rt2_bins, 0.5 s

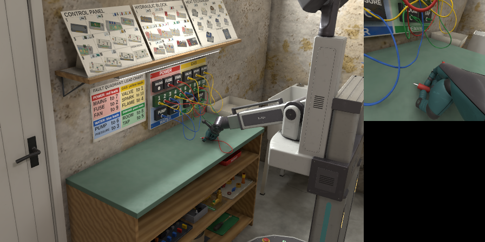R 665 -201 -4, 48 15 -87, 25 -97 -3, 0, tips 19 35 104, 19 61 103, 6 36 87, -8 31 78, -18 32 70. Base. Camera -382 1827 1027, 48 -80 -37, -85 -52 2

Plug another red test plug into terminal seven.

0 128 128 128 128 128 128 255 130 142 119 132 113 119 128 125 122 128 127 123 130 127 122 128 128 128
